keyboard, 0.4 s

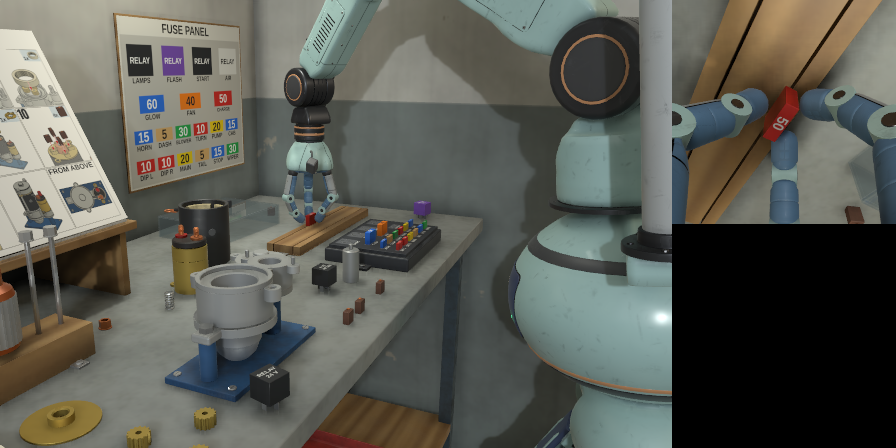R -52 291 1177, 0 100 1, -91 -1 41, 23, tips 0 -20 146, 17 10 146, -17 10 146. Base. Camera 329, 0 26 97, 100 0 0

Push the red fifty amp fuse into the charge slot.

> x10 thumb 0 5 0 index -4 -3 0 middle 5 -3 0
